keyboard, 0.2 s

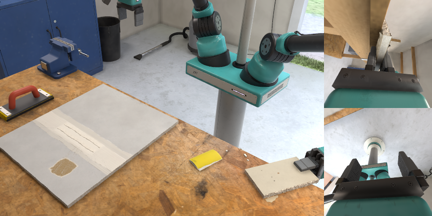R -132 460 1291, 0 100 0, -70 0 72, 94. L 429 730 706, -96 0 -30, 0 -100 1, 14. Camera 736, 0 58 82, 100 0 0

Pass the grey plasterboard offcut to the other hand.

R> a3 f7 s10 k3 e1 l1 x39 L> a4 r15 w1 x3
